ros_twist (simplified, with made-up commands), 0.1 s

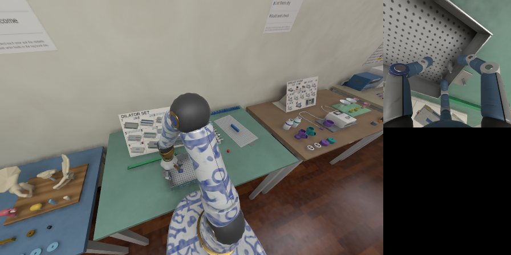R 402 111 52, 0 1 -100, 2 100 1, 59, tips 0 -40 146, 33 11 145, -34 12 146. Base. Camera 17 122 769, 67 -25 -70, -34 -94 0

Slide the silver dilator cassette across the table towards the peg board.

twist: {linear: {x: -0.005, y: 0.149, z: -0.001}, angular: {x: 0.00, y: 0.00, z: 0.00}}
gripper: {position: 0.068}
thumb: {thumb_x: 0.000, thumb_y: 0.000, thumb_z: 0.000}
index: {index_x: 0.005, index_y: 0.011, index_z: -0.002}
middle: {middle_x: 0.000, middle_y: 0.014, middle_z: -0.001}
cmd_vel: {linear: {x: 0.000, y: 0.000}, angular: {z: 0.00}}
